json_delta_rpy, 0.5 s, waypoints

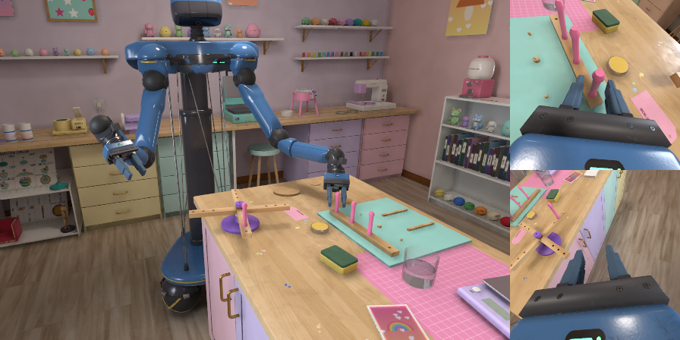R 631 -362 230, 71 39 -59, 48 -87 0, 40. L 773 323 62, 73 -42 -54, -50 -87 0, 40. Base. Camera 1737 -382 594, -88 35 -33, 37 93 -1

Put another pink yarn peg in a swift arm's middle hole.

{"right": {"position": {"x": 0.0, "y": -0.1, "z": 0.0}, "rotation": {"roll": 0.0, "pitch": 0.1, "yaw": 0.0}}, "left": {"position": {"x": 0.0, "y": -0.1, "z": 0.1}, "rotation": {"roll": 0.0, "pitch": 0.0, "yaw": 0.1}, "grip": 0.00}}
